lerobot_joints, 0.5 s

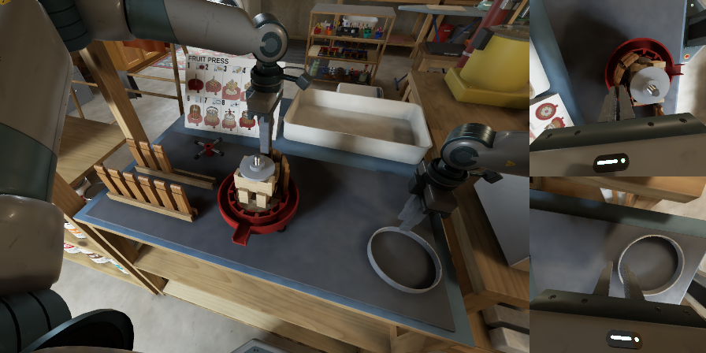R joints 101 46 -114 113 -89 72 -24, 559 -246 60, 1 0 -100, -100 1 -1, 24. L joints 116 32 -113 103 109 -77 154, 594 156 199, 0 1 -100, -100 2 0, 8. Torso joints 656. Base. Head 17 46. Camera 133 22 582, 66 20 -72, 29 -96 0
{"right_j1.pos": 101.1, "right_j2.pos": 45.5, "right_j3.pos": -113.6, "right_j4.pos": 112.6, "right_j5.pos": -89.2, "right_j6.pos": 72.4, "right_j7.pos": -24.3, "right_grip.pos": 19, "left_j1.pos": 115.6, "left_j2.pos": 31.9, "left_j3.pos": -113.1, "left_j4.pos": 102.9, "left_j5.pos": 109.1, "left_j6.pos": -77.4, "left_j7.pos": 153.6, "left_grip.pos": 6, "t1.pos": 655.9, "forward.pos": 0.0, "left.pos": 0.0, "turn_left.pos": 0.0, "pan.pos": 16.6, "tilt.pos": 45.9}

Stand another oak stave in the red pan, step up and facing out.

{"right_j1.pos": 101.1, "right_j2.pos": 45.5, "right_j3.pos": -113.6, "right_j4.pos": 112.6, "right_j5.pos": -89.2, "right_j6.pos": 72.4, "right_j7.pos": -24.3, "right_grip.pos": 19, "left_j1.pos": 115.5, "left_j2.pos": 31.9, "left_j3.pos": -113.1, "left_j4.pos": 102.9, "left_j5.pos": 108.9, "left_j6.pos": -77.2, "left_j7.pos": 153.6, "left_grip.pos": 18, "t1.pos": 655.9, "forward.pos": 0.0, "left.pos": 0.1, "turn_left.pos": 0.0, "pan.pos": 16.6, "tilt.pos": 45.9}
